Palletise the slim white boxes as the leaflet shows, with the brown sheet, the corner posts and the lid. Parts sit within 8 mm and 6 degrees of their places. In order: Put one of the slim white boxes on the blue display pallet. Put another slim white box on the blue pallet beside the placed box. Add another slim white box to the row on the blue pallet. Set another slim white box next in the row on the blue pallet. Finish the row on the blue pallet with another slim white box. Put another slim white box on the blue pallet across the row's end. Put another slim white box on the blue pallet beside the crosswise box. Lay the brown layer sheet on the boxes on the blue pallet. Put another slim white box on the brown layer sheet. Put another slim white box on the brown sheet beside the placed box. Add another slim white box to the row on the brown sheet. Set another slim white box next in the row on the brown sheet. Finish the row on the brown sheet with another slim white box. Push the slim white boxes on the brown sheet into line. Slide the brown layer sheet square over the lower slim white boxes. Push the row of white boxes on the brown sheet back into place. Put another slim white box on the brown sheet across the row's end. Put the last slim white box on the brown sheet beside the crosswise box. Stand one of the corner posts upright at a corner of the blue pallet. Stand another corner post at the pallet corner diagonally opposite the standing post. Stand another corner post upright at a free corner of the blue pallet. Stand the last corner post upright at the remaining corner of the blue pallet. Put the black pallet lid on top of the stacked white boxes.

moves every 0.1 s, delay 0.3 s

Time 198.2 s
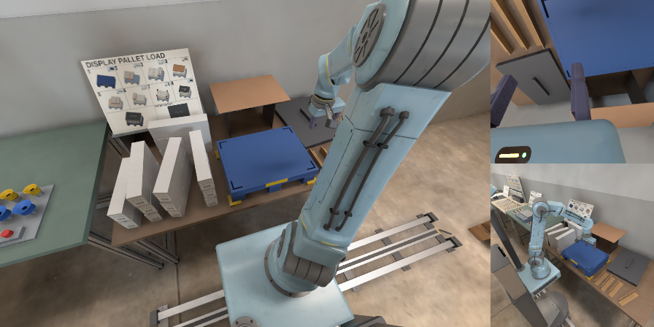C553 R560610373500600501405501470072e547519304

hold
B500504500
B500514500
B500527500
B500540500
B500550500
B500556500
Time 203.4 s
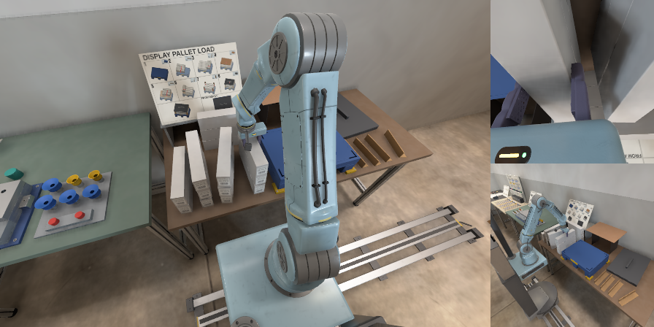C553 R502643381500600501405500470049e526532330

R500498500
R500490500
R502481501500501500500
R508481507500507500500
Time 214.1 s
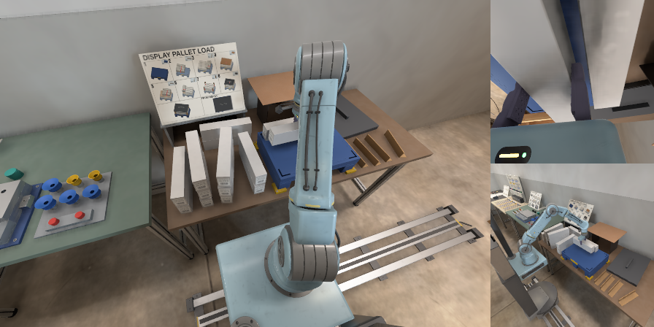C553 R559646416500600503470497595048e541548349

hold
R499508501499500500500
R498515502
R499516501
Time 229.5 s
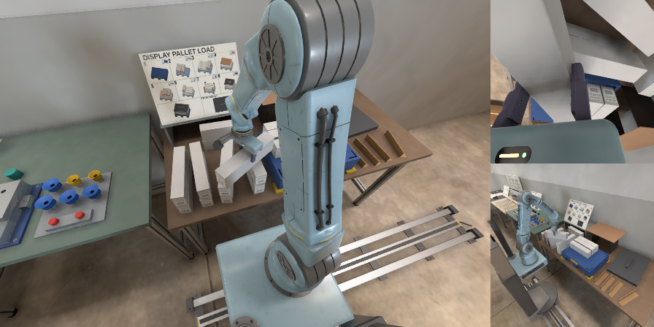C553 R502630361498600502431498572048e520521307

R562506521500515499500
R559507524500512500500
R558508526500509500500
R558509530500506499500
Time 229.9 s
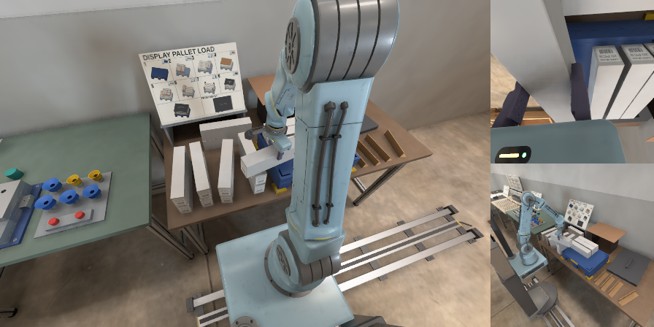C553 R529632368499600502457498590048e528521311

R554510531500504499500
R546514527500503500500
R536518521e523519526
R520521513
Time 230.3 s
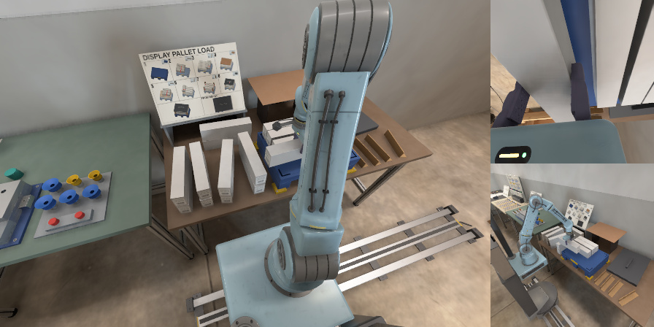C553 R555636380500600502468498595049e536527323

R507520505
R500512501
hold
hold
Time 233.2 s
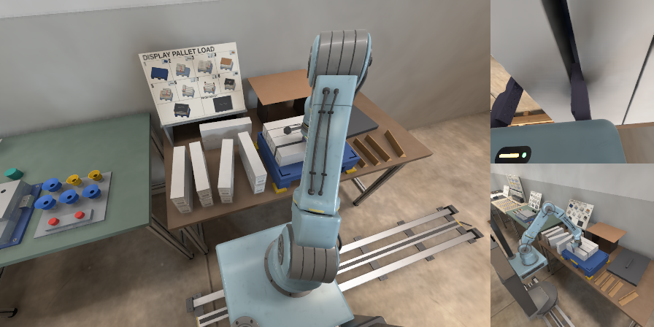C553 R566653392499600502471498596060e546541342

R476478512
R462488519
R452498524500501500500
R448502526500502500505
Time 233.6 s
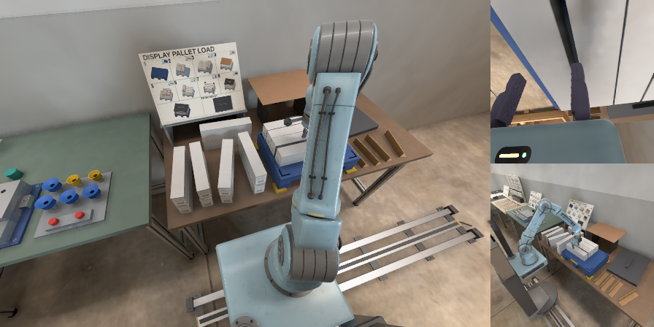C553 R564641393499600502471498596060e542536336

R447504527
R446504527500501500500
R446504527
R446504527500501500500
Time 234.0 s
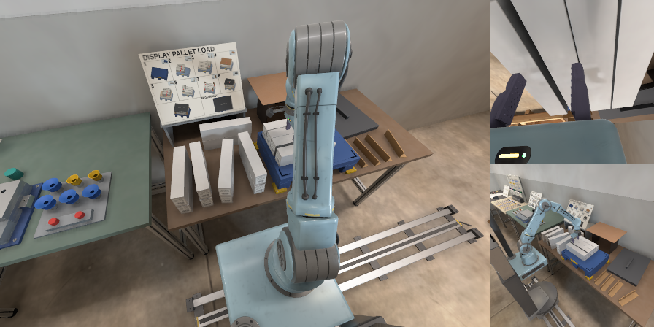C553 R545638403499600502472498596060e532538339

R447504527
R446503527500501500500
R446504527
R446504527500501500500
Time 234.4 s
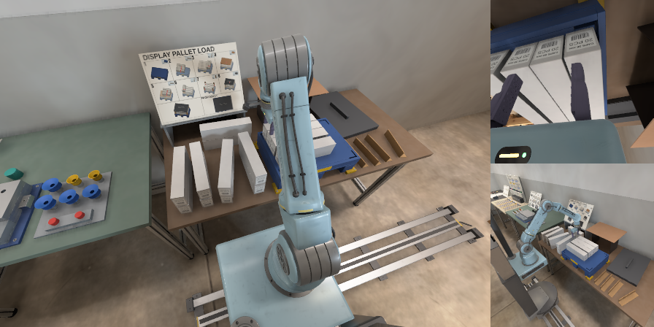C553 R521640414500600501474499596065e519546345

R446504527
R448504526501501501500
R454505523501501501500
R462506519500501500500
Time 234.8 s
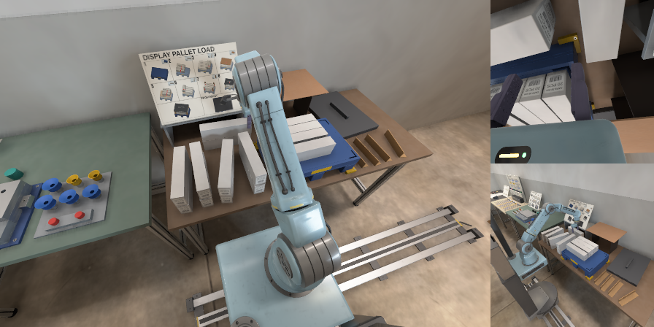C553 R497641426500600501475499597065e507558351

R476507512
R488508507
R496505503
hold
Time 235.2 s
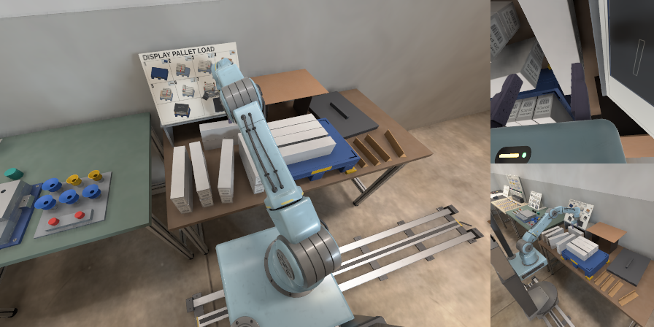C553 R477643435500600500477500597065e498576358

hold
R501500500
R501503500
R500514501
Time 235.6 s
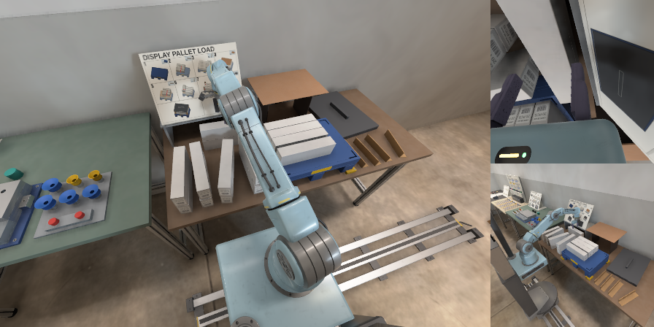C553 R474646437500600501477499597065e497581360

R500527501
R500533500
R501527498501500500492
R501517497
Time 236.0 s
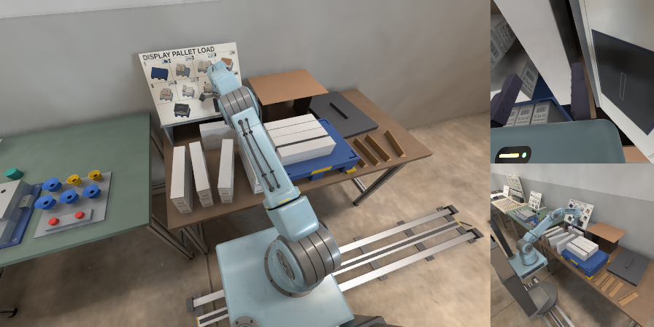C553 R474648437499600501477499597065e497582360

R501510497500500500477
R501502497
R501499496
hold
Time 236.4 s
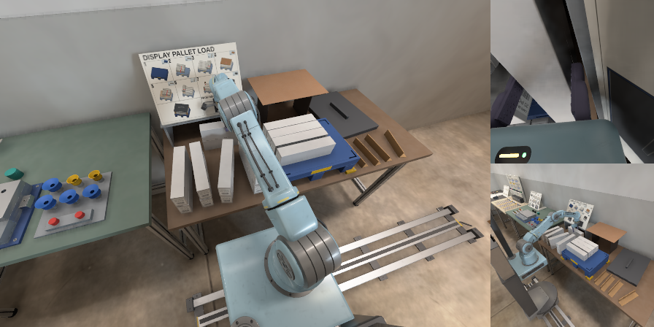C553 R474659436499600501477498597057e496585361

hold
hold
hold
R500486500
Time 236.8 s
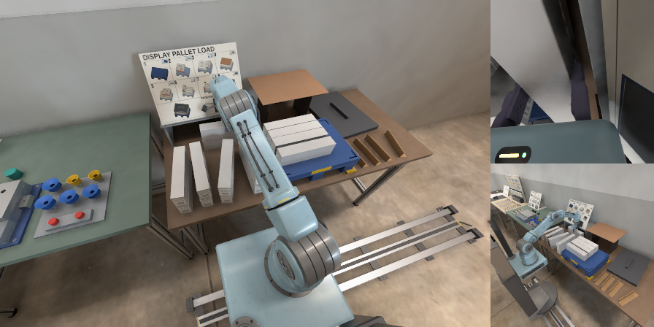C553 R474660435499600501477498597049e496584360

R500471500
R501454499
R503447498
R511448493
R522458487
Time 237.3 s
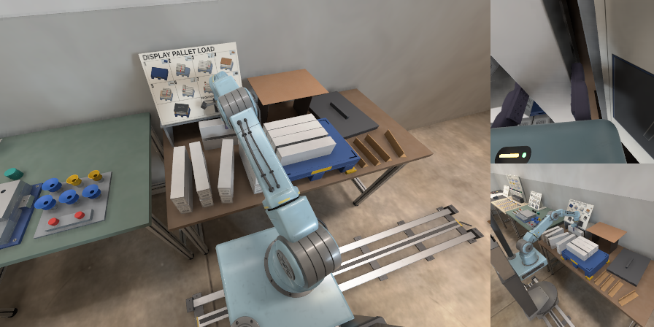C553 R474656435499600502477498597049e496581359

R533471480500499500500
R541482474
R547489471
R550491469499499500500e527461477
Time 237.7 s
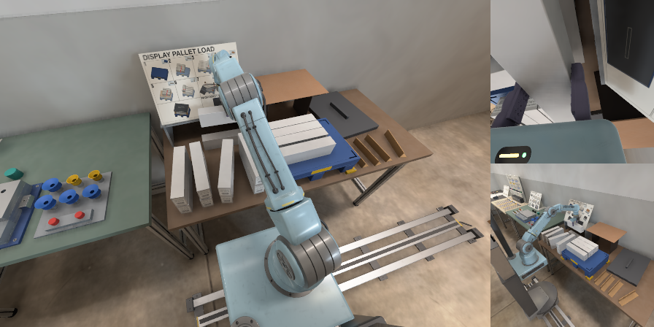C553 R479633432499600502477498597049e499567354

R552492467e529464477
R554492466500499500500
R554492467
R553491467500499499500
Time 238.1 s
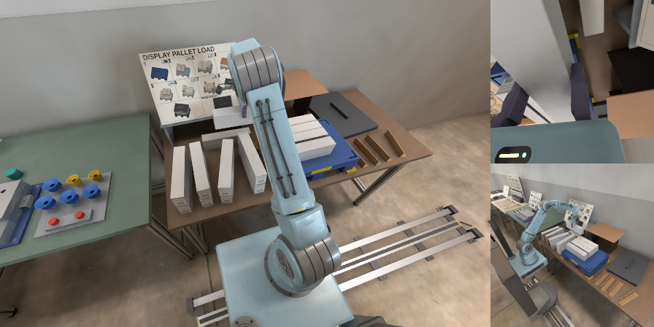C553 R499627420499600502475498597049e509548343

R553492467
R553492467500499500500
R553492468
R553491467499499500500
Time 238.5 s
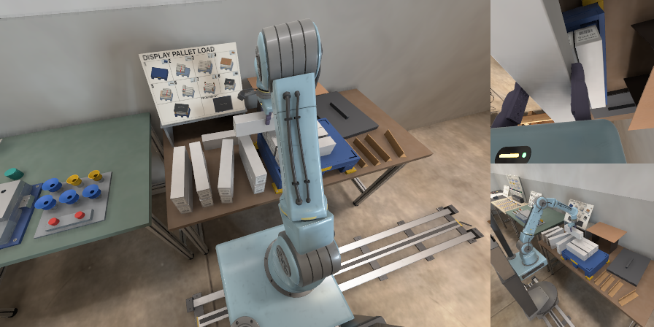C553 R523624406499600503474497596049e521535333

R553491467
R553492467500499500500
R547499471
R540509475500499499500
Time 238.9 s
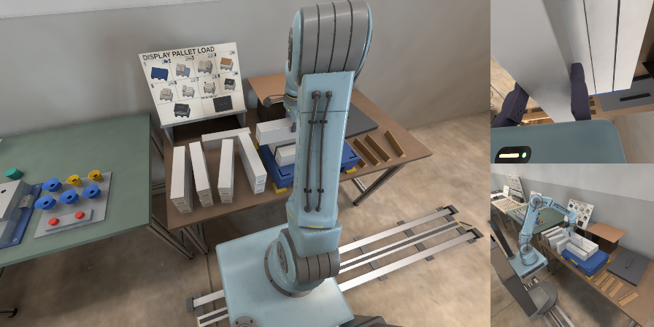C553 R546621391499600503472497596049e532527323

R528523483
R518534490
R508541496500500500500
R503544498
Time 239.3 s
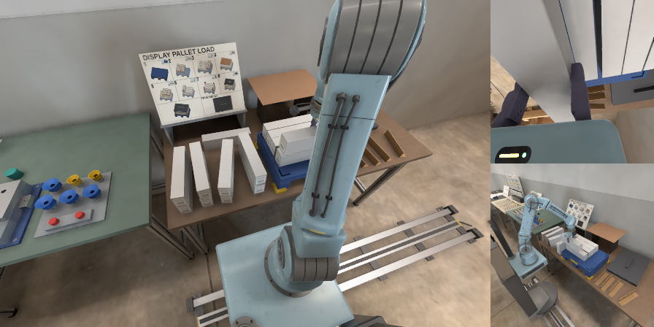C553 R566621379499600503470497595049e540523316

R500538499
R500529500
R500516500
R500506500
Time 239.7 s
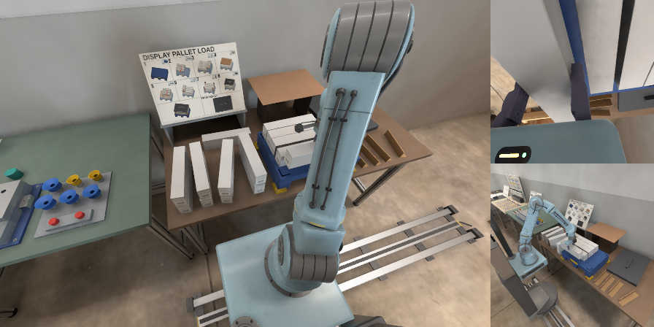C553 R571635376499600503470497595049e544528325

hold
hold
R499507502
R498515504501500500500
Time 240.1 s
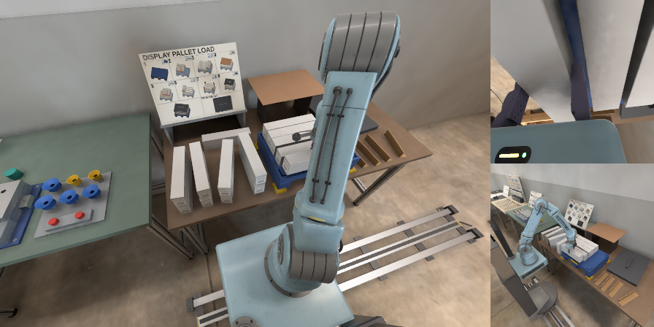C553 R571646376499600503470497595049e546532331

R498516505
R498511504
R498506506
R498502508
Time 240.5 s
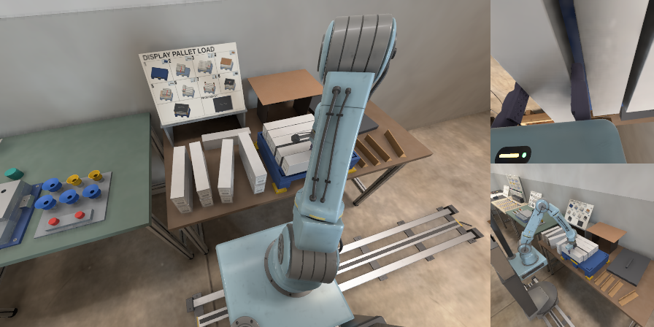C553 R571650377499600504470496595049e547534333

R499501505
R500502500
R501502498
hold
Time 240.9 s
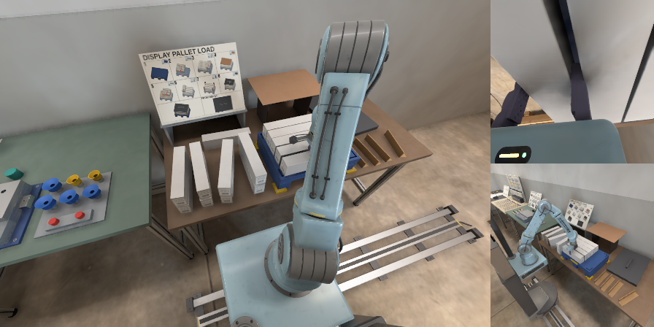C553 R570653380499600504470496595049e547536336

hold
hold
R500500501500500500511
hold
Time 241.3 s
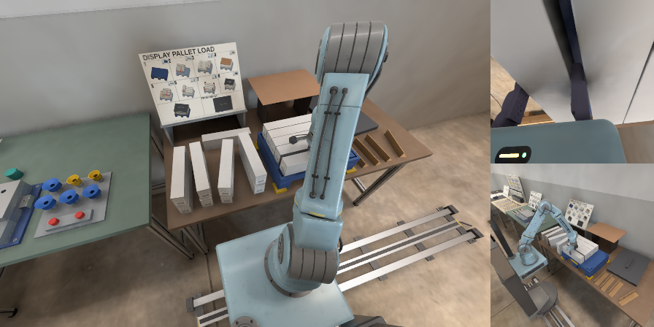C553 R570654380499600504470496595049e547537337

R499500501
hold
hold
hold
hold
